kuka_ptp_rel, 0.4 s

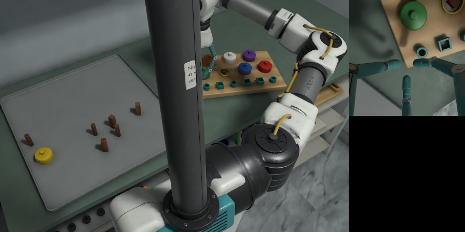R joints 100 66 -79 93 -89 102 7, 549 -360 84, -2 0 -100, -94 -34 2, 26, tips 0 -19 200, 17 9 200, -17 9 200. Torso joints 217. Base. Camera -164 134 836, 59 -33 -74, -49 -87 0

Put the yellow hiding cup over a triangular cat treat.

PTP_REL {A1 0.11, A2 -9.07, A3 -0.61, A4 3.54, A5 0.83, A6 -0.99, A7 12.68}
GRIP(25.8)
SET_torso({t1 1.4})
